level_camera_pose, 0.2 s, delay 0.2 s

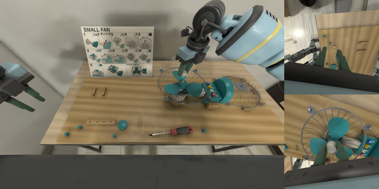R 188 319 351, -2 100 1, 88 1 47, 29. L -353 288 169, 0 100 0, 30 0 96, 29. Base. Head 0 55. Camera 514, 0 82 58, 100 0 0
R547580338498600501588501547029 L412572292500600500530500596029 B500500500 E500500

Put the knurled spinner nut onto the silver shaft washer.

R548581336498600500588501547000
